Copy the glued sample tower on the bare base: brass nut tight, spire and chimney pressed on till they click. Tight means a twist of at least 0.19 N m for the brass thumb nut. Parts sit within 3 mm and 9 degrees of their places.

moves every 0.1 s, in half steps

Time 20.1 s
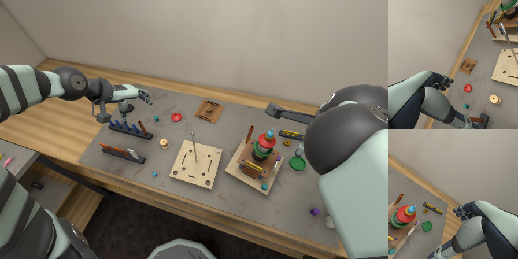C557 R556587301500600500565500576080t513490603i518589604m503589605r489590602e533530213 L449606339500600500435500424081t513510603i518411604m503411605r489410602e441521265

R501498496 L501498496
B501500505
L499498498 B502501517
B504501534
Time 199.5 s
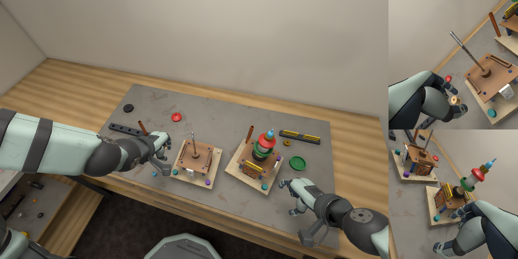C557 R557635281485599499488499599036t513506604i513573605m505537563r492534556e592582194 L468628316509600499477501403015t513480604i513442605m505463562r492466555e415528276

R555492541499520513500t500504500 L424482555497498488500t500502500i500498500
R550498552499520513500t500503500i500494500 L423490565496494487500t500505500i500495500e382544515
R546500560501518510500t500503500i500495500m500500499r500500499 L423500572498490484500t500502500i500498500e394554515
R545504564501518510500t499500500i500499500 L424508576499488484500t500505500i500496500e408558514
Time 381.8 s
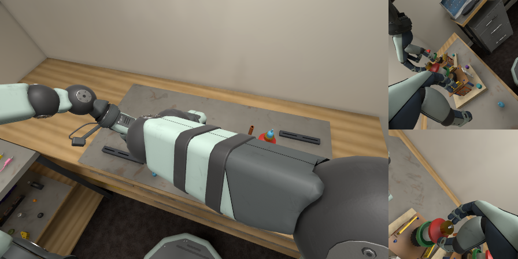C557 R492610319501600500527499596037t512514605i520564606m505564606r492534555e529536252 L453618317501600500401501511051t513492605i520429606m505429605r492466556e389534275

R501500498501418502500
R502500499501416502500
R501500498500416500500e580534498
R499498496500416500500e569538501
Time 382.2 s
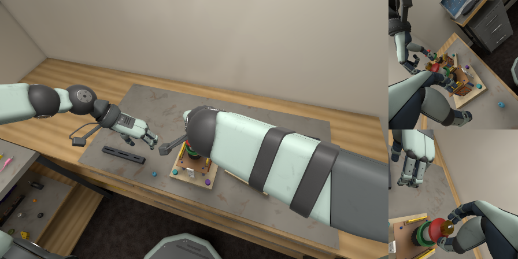C557 R492610319500600500468500595037t512514605i520564606m505564606r492534556e547540250 L453618317501600500401501511051t513492605i520429606m505429605r492466556e389534275

R499498498500416500500
R501496498500416500500
R503496497500416500500
R501498498501414502500
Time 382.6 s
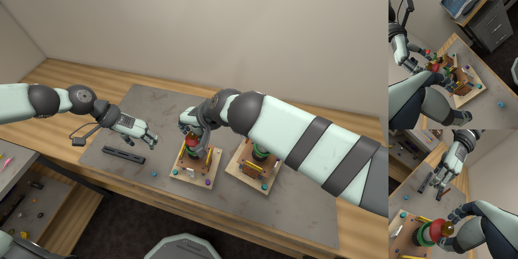C557 R492610319500600500420500560037t512514605i520564606m505564606r492534556e555546251 L453618317501600500401501511051t513492605i520429606m505429605r492466556e389534275

R501500498501416502500
R499500498500416500500
R499498498500418500500
R498498499500418500500
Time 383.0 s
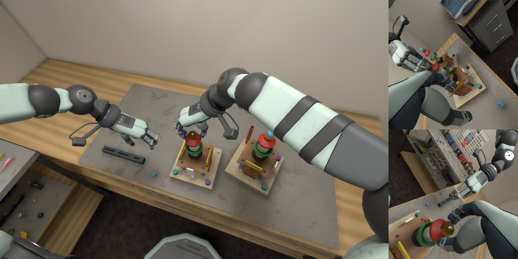C557 R492610319499600500400499503037t512514605i520564606m505564606r492534556e549549257 L453618317501600500401501511051t513492605i520429606m505429605r492466556e389534275

R499500498500416500500
R501500496500418500500
R503500495500434500500
R503498495500454500500
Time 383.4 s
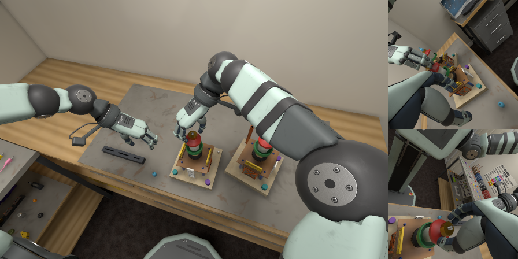C557 R492610319499600500414499450037t512514605i520564606m505564606r492534556e536551265 L453619317501600500401501511051t513492605i520429606m505429605r492466556e389534275

R502498493500476500500
R502498493
hold
hold
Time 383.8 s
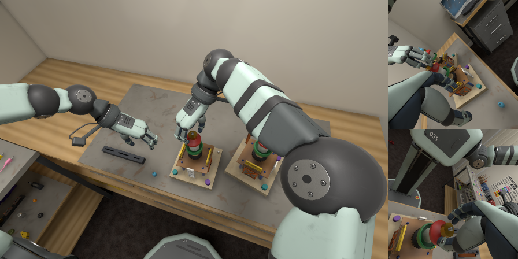C557 R492610319499600500420499441037t512514605i520564606m505564606r492534556e534552266 L453618317501600500401501511051t513492605i520429606m505429605r492466556e389534275

R501500498t500502500i500498500m500497500
R501502498t500505500i500494500m500494500
Rt500505500
Rt500505500i500494500m500494500
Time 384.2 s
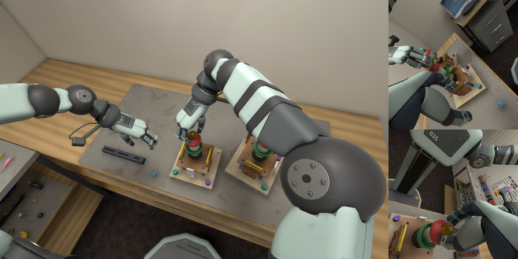C557 R492610319499600500419499441028t512519605i520559606m505559606r492534556e534552266 L453618317501600500401501511051t513492605i520429606m505429605r492466556e389534275

R501500496500510500500t500505500i500494500m500494500
R501500498500520500500t500504500i500494500m500494500
R501498498500530500500t500502500i500494500m500499500
R503498497500536500500i500498500m500498499
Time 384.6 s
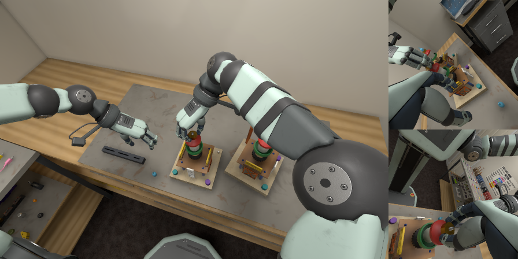C557 R492610319499600500411499454021t512521605i520554606m505556606r492534556e537551265 L453618317501600500401501511051t513492605i520429606m505429605r492466556e389534275

R503498497500540500500t501505499i500497499m500495498r500500499
R501498498502540499500t502510497i499496498m500493497r500500497
R502500499502538499500t502512497i499495498m500492497
R502498499500538500500i499495498m499491497e532502489
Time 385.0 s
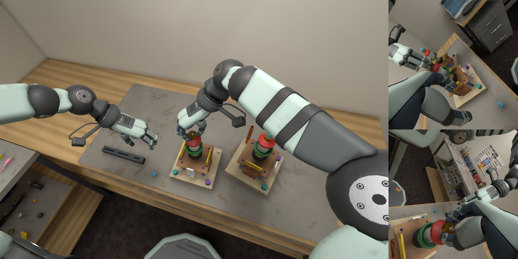C557 R492610319500600500402500481019t513523604i520553605m506556606r492534553e544549261 L453618317501600500401501511051t513492605i520429606m505429605r492466556e389534275

R502498499500538500500r500500498
R502498499500538500500r500500498
R501498498501538502500r500500498
R503498497501540502500
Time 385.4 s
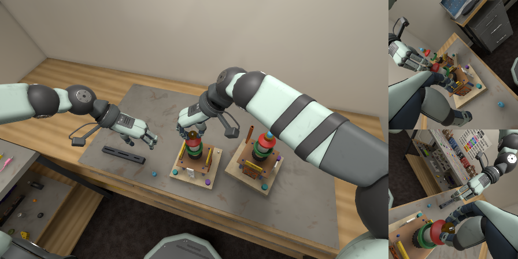C557 R492610319499600500400499509019t513523604i520553605m505555606r492534551e550549258 L453618317501600500401501511051t513492605i520429606m505429605r492466556e389534275

R504498499502540499500t500510497m500492497r500500498
R504498501502538499500
R504498499500538500500
R504498499500538500500r500501498
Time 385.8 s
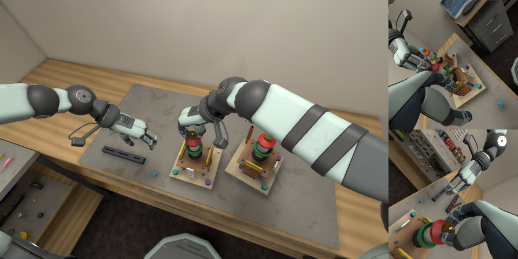C557 R492610319499600500407499536019t513523604i520553605m505556606r492534549e554548254 L453618317501600500401501511051t513492605i520429606m505429605r492466556e389534275

R504498499500540500500
R503498497500540500500
R503498497500540500500
R503498497500538500500t499510498r500501499
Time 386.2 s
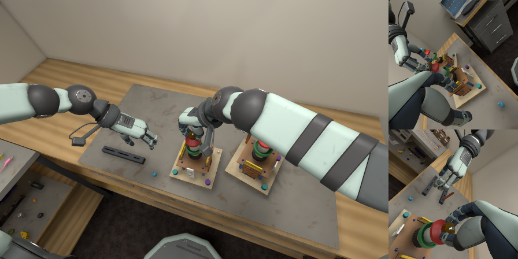C557 R492610319499600500420499561019t513523604i520553605m505556606r492535548e556547251 L453618317501600500401501511051t513492605i520429606m505429605r492466556e389534275

R504498499500538500500
R504496499500538500500
R504498499500540500500e491492498
R504498499500538500500e488492501
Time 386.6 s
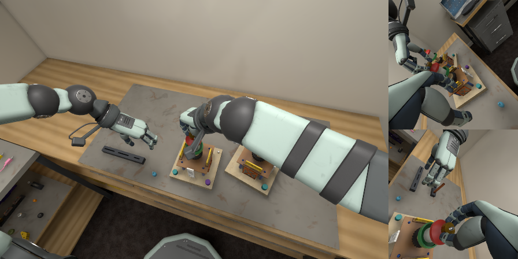C557 R492610319499600501440499580019t513523604i520553605m505556606r492536547e554544250 L453618317501600500401501511051t513492605i520429606m505429605r492466556e389534275

R504498499500538500500e482490501
R504498499501540498500e475486501
R504498499501540498500
R504498499500540500500
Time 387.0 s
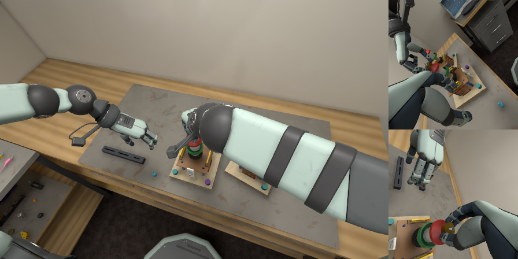C557 R492610319500600501464499593019t513523605i520553605m505555606r492536547e550542250 L453618317501600500401501511051t513492605i520429606m505429605r492466556e389534275

R503498497500540500500
R501500498500540500500
R501500498500538500500
R501500498500538500500
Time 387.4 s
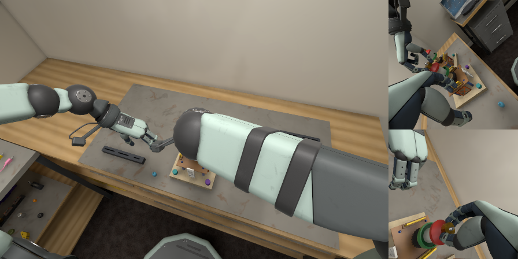C557 R491610319500600501492499600019t513523605i520553605m505555606r492536547e543539251 L453618317501600500401501511051t513492605i520429606m505429605r492466556e389534275

R503498497500538500500
R503498497500538500500
R503500497499538498500
R503500497499540498500
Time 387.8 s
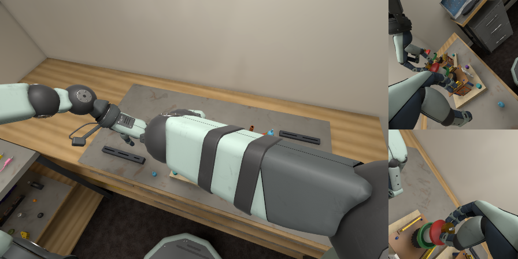C557 R491610319500600501519499598019t513523605i520553605m505555606r492536547e534536252 L453618317501600500401501511051t513492605i520429606m505429605r492466556e389534275

R503500497500540500500
R503500497500538500500
R505500496500532500500
R505498496500526500500
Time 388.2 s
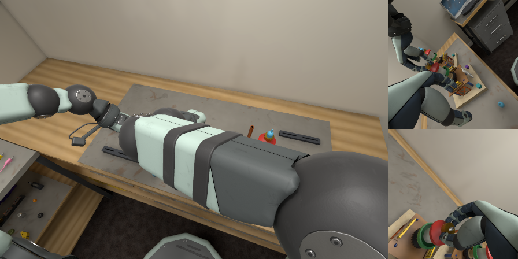C557 R491610319500600501543499590019t513523605i520553605m505555606r492536547e524536254 L453618317501600500401501511051t513492605i520429606m505429605r492466556e389534275

R503498497500516500500
R503500497
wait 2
Rt500506499i499498500m500496499
Rt500499500i500500501m500499500
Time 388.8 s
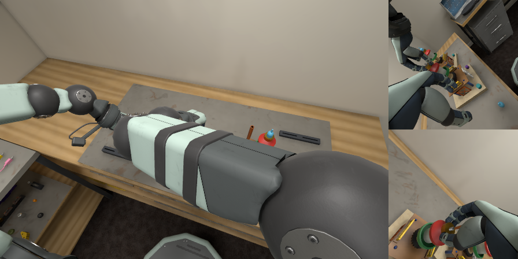C557 R491610319500600501548499588019t513522605i520553605m505555606r492536547e522536254 L453618317501600500401501511051t513492605i520429606m505429605r492466556e389534275

Ri500501500m500501500
hold
Rt499500500i500501499m500502500
Rt499499500i500501500m500502500
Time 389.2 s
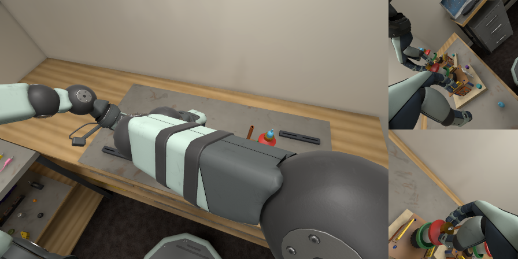C557 R492610319501600501548499588023t513520605i520554605m505556606r492536547e522536254 L453618317501600500401501511051t513492605i520429606m505429605r492466556e389534275

Rt499496500i500505500m500505500
Rt499492499i500510500m500508499r500499504
Rt500494500
Rt500497500i500505500m500504500r500499504
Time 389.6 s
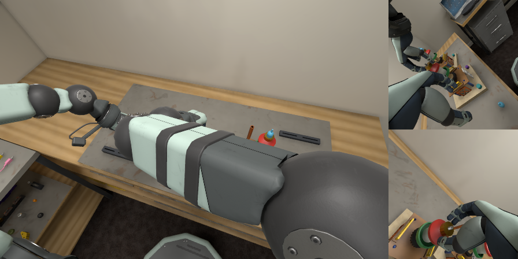C557 R492610319501600501548499588034t512515605i520561605m505562606r492535549e522536254 L453618317501600500401501511051t513492605i520429606m505429605r492466556e389534275

Rm500501500r500499505
Rt500501500
R501498496500492500500r500499504
R502498493500476500500r500500502
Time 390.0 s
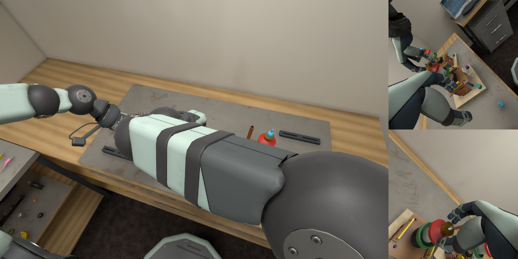C557 R492610319501600501546499589038t512514605i520564605m505565605r492534554e523536254 L453618317501600500401501511051t513492605i520429606m505429605r492466556e389534275

R503498495498456501500
R505498495498434501500
R505498496501422502500
R503498497501418502500
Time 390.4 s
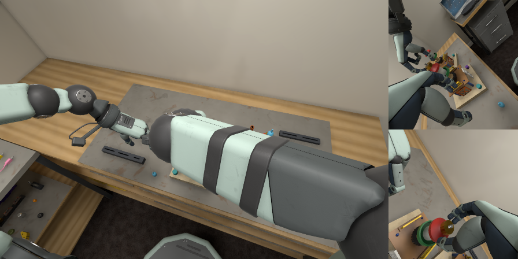C557 R492610319500600500505500600038t512514605i520564605m505565605r492534556e537536251 L453618317501600500401501511051t513492605i520429606m505429605r492466556e389534275

R501500496500418500500
R501498496500416500500
R501498498500416500500
R502498499500416500500
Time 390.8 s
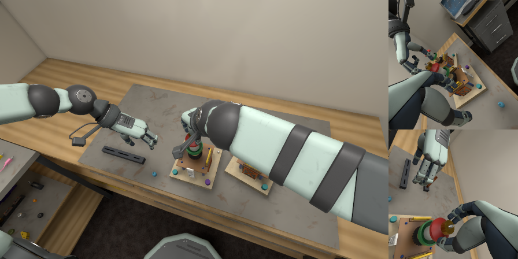C557 R492610318500600500447500585038t512514605i520564605m505565605r492534556e552542249 L453618317501600500401501511051t513492605i520429606m505429605r492466556e389534275

R500500500501416502500
R499500498501416502500
R499500498500416500500
R501498498500416500500
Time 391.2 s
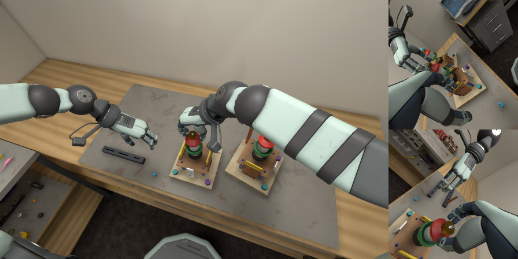C557 R492610319500600500408500540038t512514605i520564605m505565605r492534556e553547253 L453618317501600500401501511051t513492605i520429606m505429605r492466556e389534275

R501498498500416500500
R501500496500416500500
R501500496500416500500
R501500496500418500500
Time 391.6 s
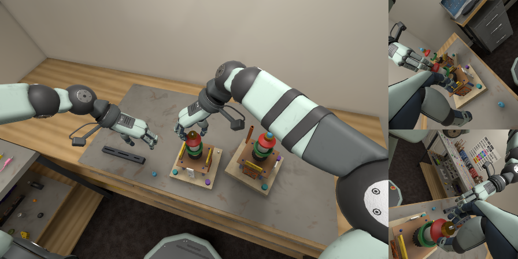C557 R492610319500600500402500479038t512514605i520564605m505565605r492534556e544549261 L453618317501600500401501511051t513492605i520429606m505429605r492466556e389534275

R501498496500428500500
R502498493500444500500
R502498493500466500500
R503498495500486500500
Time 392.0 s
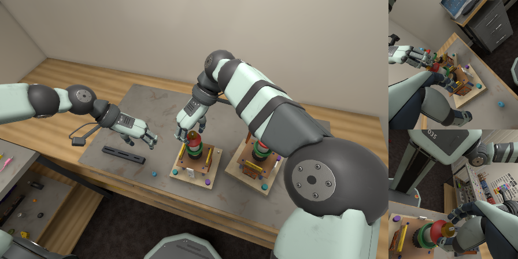C557 R492610319500600500419500442038t512514605i520564605m505565605r492534556e534552266 L453618317501600500401501511051t513492605i520429606m505429605r492466556e389534275

R503498495500496500500
hold
hold
R499500498t500504500i499497500m500496500
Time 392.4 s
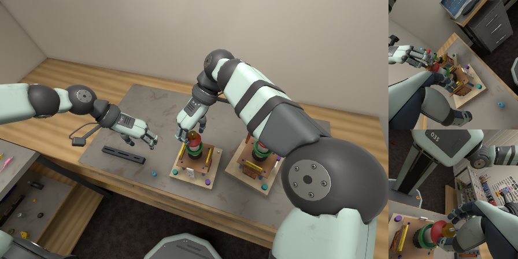C557 R493610319500600500420500440038t512514605i520564605m505565605r492534556e534552266 L453618317501600500401501511051t513492605i520429606m505429605r492466556e389534275

Rt500505500i499495500m500495500
R499500498t500506500m500495500
R499500498500502500500t500505500i500495500m500495500
R501500498500510500500t500505500i500495500m500495500
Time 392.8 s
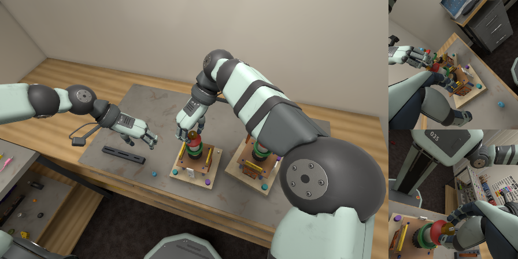C557 R492610319500600500420500441027t513520605i520559605m505559605r492534556e533552266 L453618317501600500401501511051t513492605i520429606m505429605r492466556e389534275

R501498498500520500500t500505500i500495500m500495500
R501498498500530500500t500505500i500495500m500495500
R501498498500536500500t500500499i500495500m500500499
R501500498502538499500t501504499i500499500m500497499
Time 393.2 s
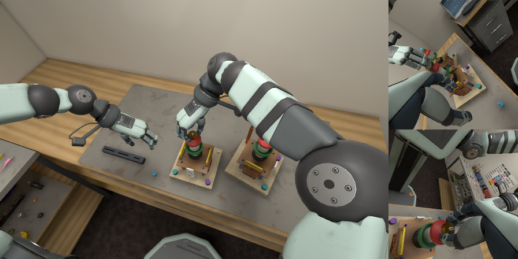C557 R492610319500600499410500457021t512521605i520554606m505556606r492534556e538551264 L453618317501600500401501511051t513492605i520429606m505429605r492466556e389534275

R501500498502538499500t502509498i500498499m500495498r500500499
R501500498501540502500t502513497i499497498m500493498r500500497
R501500498501538502500t502510498m500495498e536502488
R501498498500538500500i499497499e534504486
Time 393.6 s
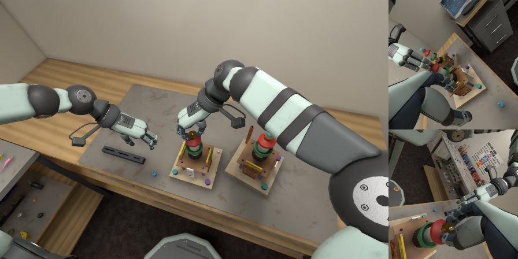C557 R492610319500600500401500484019t512523605i520554605m506556605r492534553e545549260 L453618317501600500401501511051t513492605i520429606m505429605r492466556e389534275

R501498498500538500500t501508498m499494498r500500498
R501498498500540500500r500500498
R501498496500538500500
R501498496500538500500r500500498
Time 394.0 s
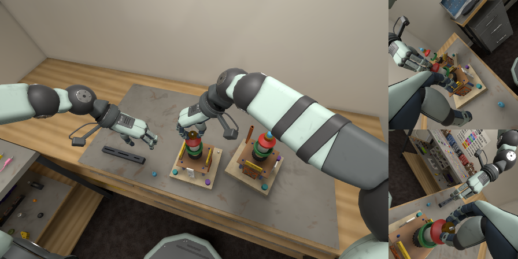C557 R492610319500600500401500512020t512523604i520555605m505556605r492534551e551549257 L453618317501600500401501511051t513492605i520429606m505429605r492466556e389534275

R499498498500538500500
R501498498500538500500
R501498498502538499500r500501498
R501498498502540499500
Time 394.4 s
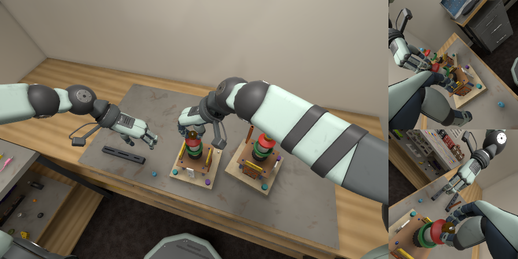C557 R492610319500600500408500539020t512523604i520554605m505556605r492534549e554547253 L453618317501600500401501511051t513492605i520429606m505429605r492466556e389534275

R501498498500540500500
R502498499500538500500
R502496499500538500500t501509498i499495499r500501499
R501496498500538500500t501508498i500496499
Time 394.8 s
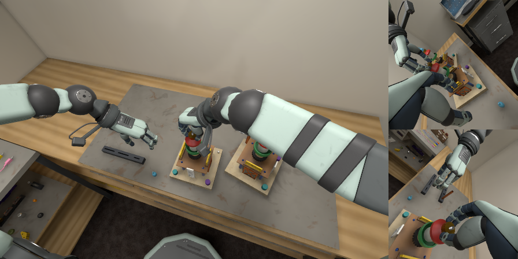C557 R492610319500600500423500563020t513523604i520555605m505556606r492535548e554545251 L453618317501600500401501511051t513492605i520429606m505429605r492466556e389534275

R501496498502538499500t500509498e497494497
R501496498502538499500t500510498i499495499m500493498
R501498498501538502500t500508498i499496499m500494498
R501498498500538500500
